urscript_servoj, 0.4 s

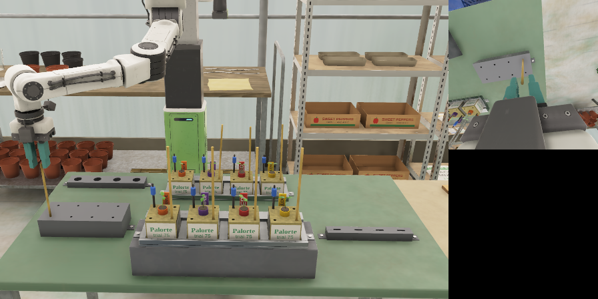R joints -6 80 85 59 -79 -90 -53, 876 -274 229, 0 0 -100, 1 -100 0, 24. Torso joints 583. Base. Camera 1903 263 738, -91 -3 -41, -4 100 0
servoj([-0.1100, 1.4028, 1.4852, 1.0315, -1.3838, -1.5625, -0.9254])
rq_move(190)
set_torso([0.583])
set_base([0.000, 0.000, 0.0000])

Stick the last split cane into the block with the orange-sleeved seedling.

servoj([-0.1046, 1.3468, 1.4968, 1.0096, -1.3412, -1.5152, -0.9119])
set_base([0.000, 0.000, -0.0003])
